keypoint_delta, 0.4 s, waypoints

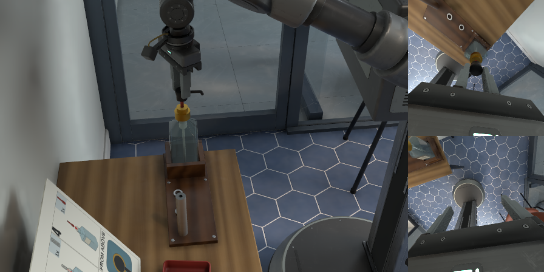R 134 571 1281, 0 100 0, -4 0 100, 110. L -65 713 1041, 0 100 0, -54 0 84, 28. Base. Camera 964, -1 63 77, 100 2 0

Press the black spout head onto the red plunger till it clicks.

R498500500501500499501500499 L499498500507499492497499507 B500500500
